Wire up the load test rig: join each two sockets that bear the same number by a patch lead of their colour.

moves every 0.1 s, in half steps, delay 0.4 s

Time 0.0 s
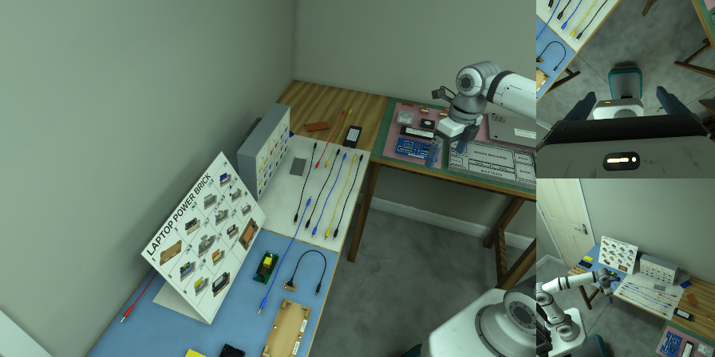C543 R619658432500600500586500552110e660600349

hold
B502500503
B508500510
B515500522
B523501536
B531501550
R497500499 B538502563
B543503574
B547503583
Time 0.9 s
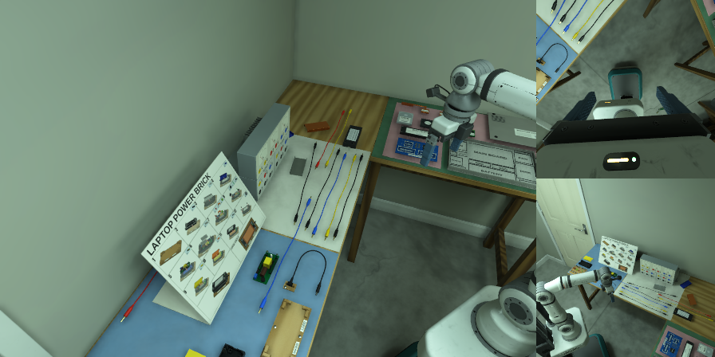C543 R615658435500600500585500553110e658600351

B551505589
R498500501 B552506595
R497500499 B554507599
B553509598
B552511593
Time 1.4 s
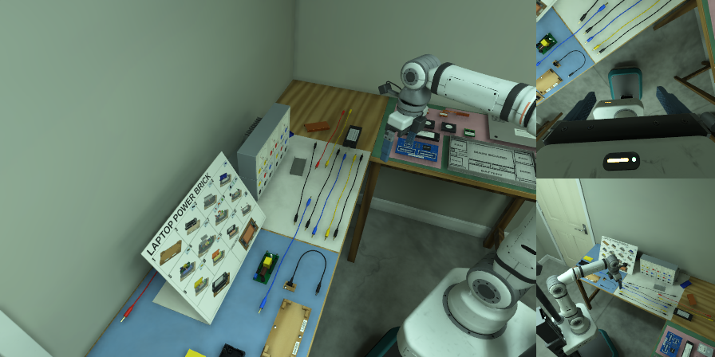C543 R582658442500600500573500569110e640600369

B547510583
B543513571
B538515554
B531514543
R505498502 B524515529
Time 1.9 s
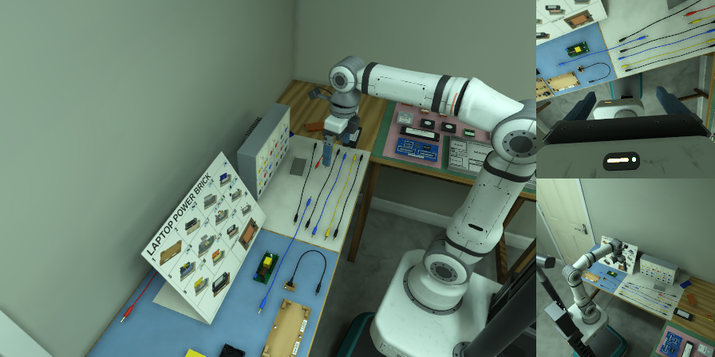C543 R543659439500600500552500586110e621600382

B516517515
R501500502 B508518504
R505500502
hold
hold
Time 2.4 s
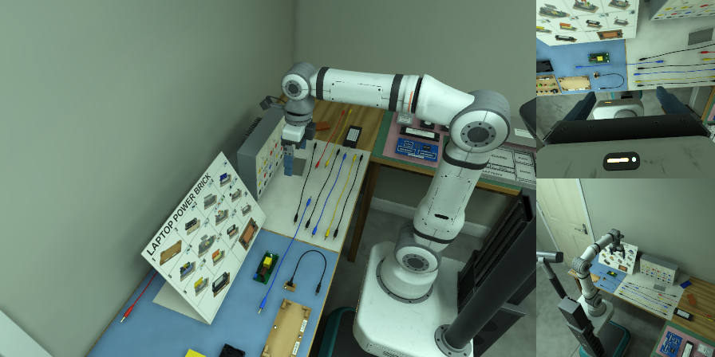C543 R516658430500600500534500594110e601600391

hold
hold
hold
R500504500 B500500500
R500516500e500516500
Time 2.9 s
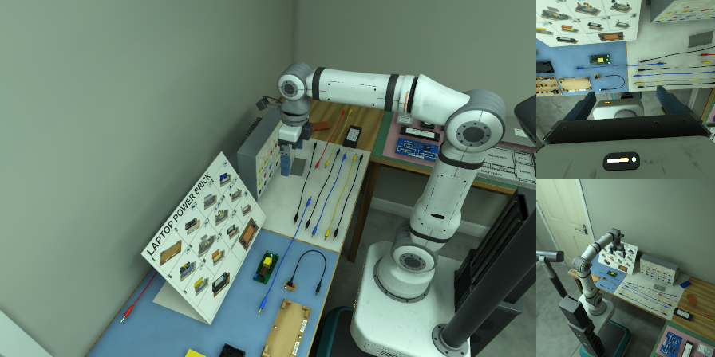C543 R516659431500600500535500594110e600600391

R500532500e500534500
R500544500e500544500
R500546500e500544500
R500540500e500544500
R500528500e500536500
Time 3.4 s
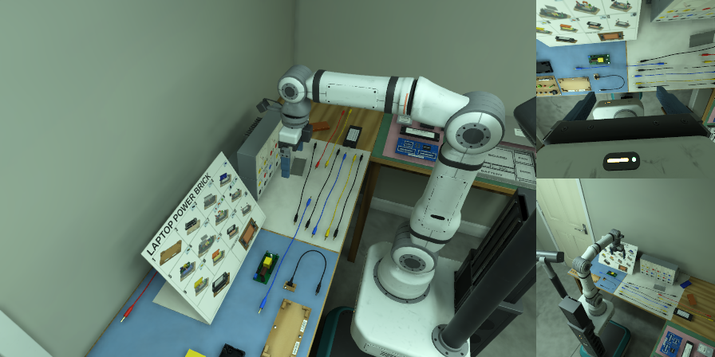C543 R516661431500600500535500594110e601601391

hold
hold
hold
hold
hold
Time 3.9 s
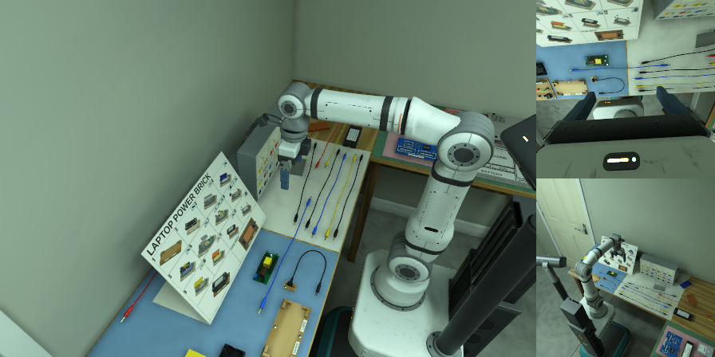C543 R516671431500600500535500594110e600612391

R504506516501506502460
R509514537501512504460
R517526564503520508460
R523536587505528509460
R529542604508534510460
R530546614508538512460
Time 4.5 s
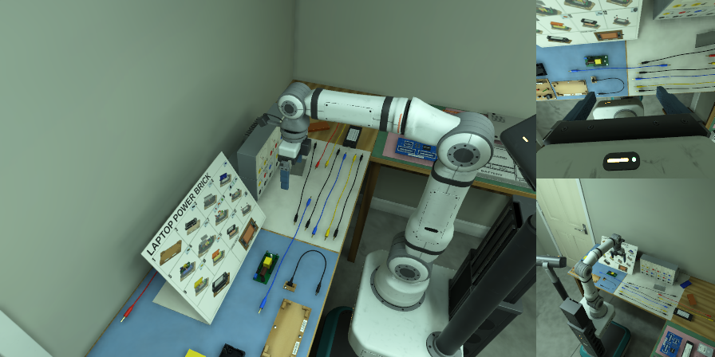C543 R516671432499600500536500593110e600612391

R533548616510540511460
R534548618510540509460
R532548618512538509460
R532548618513538508468
R533546616513538508500
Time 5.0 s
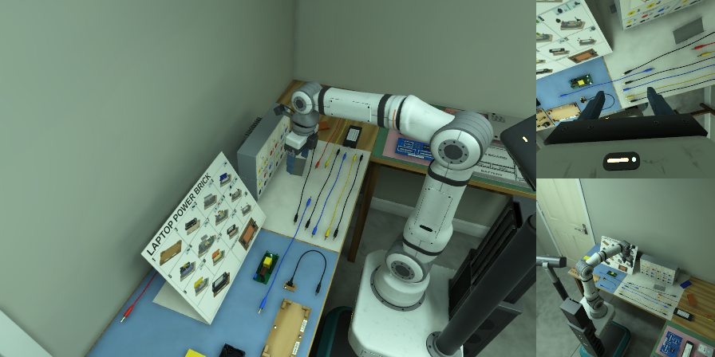C543 R522681456491600505559501581071e598612393

R533546616513540508500
R532548618513540506500
R531548616515540505500
R531548616517538505500
R533546616516538503500
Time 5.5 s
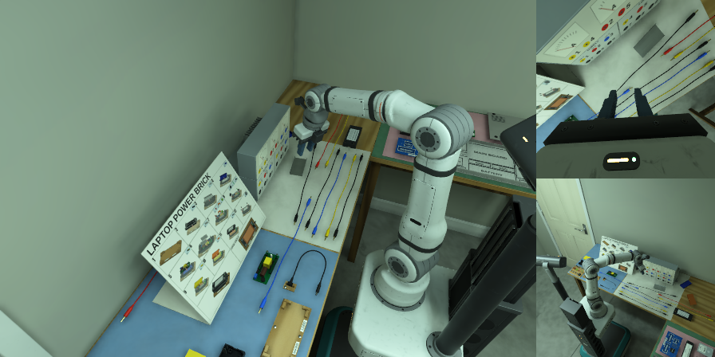C543 R531694487487598518583500555026e592613403

R533546616515540501500
R531548616515540501500
R530548614515538501500
R530548614515538501500
R530548606515536499500
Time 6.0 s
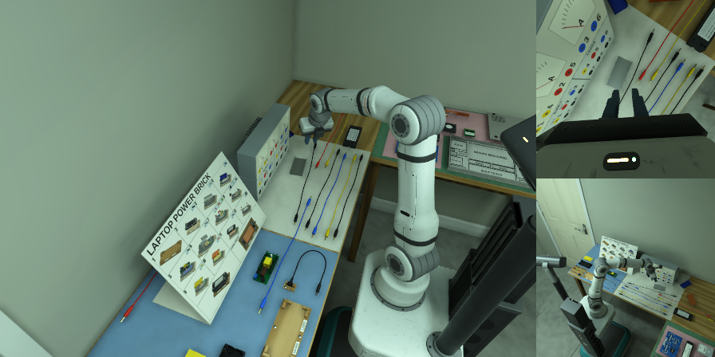C543 R540706517492594533597500522021e585618421

R526552595514532497500
R518556568510522499500
R508558540506514500500
R504550516
R500542506504502499500
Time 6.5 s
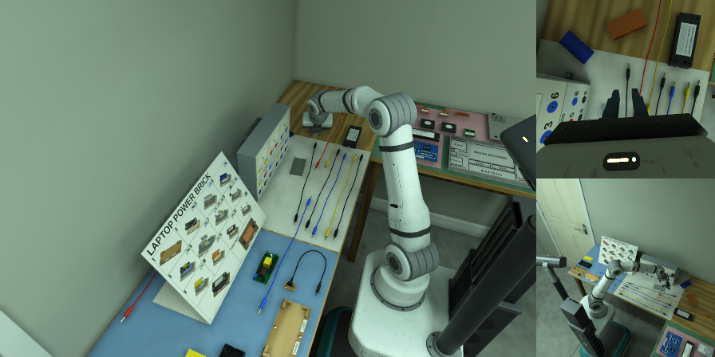C543 R548719547506589545599500488021e578629442

R501524502
R498508501
hold
hold
hold
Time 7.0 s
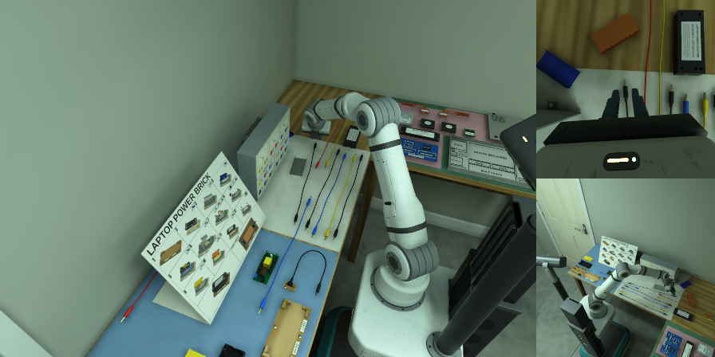C543 R551734557512587549597500476021e575638454

R501518504
R501538508
R501550508498502501500
R500544506
R501530502
R500514500500500500478
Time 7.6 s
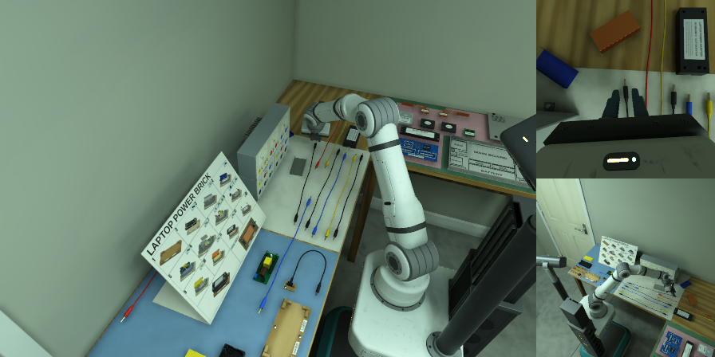C543 R550735558512586549597500476021e574639454

hold
hold
hold
hold
hold
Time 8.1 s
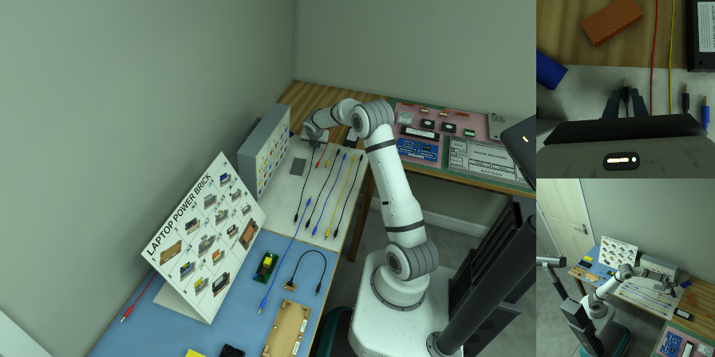C543 R550744559512587548597500475021e573643458

R500504500
R500490500
R500468500498496501500
R495440493494484502500
R489430487488470502500
R482448479481454500500
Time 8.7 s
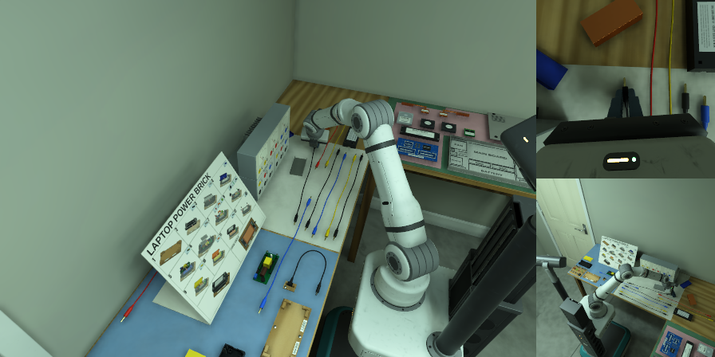C543 R550744559512587548597500475009e573643458

R477474472478440499500
R473490467483432500500
R475494465489430500500
R474498463501428502500
R474500463508428505500
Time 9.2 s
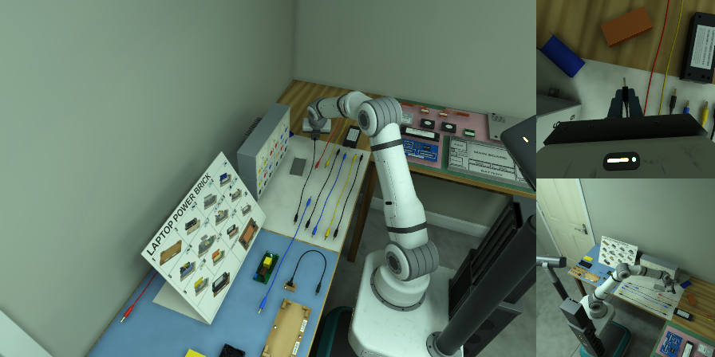C543 R548732556502591542600500495009e577637453

R476502462512428509500
R476502462512430509500
R476504464510432511500
R475506466508438512500
R474526482505456509500
